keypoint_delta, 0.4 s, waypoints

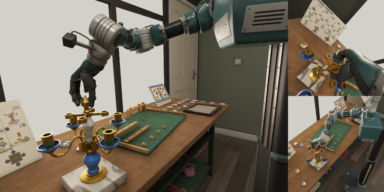R -190 106 487, 1 100 1, -85 0 52, 36, tips 15 21 124, 24 72 125, 6 72 125, -10 41 63, -21 39 56. Base. Camera 399, -1 19 98, 100 4 0

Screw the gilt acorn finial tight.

R502499502509500542487500459t500500500i500500500m500501500r500499503l500500502 B500500500
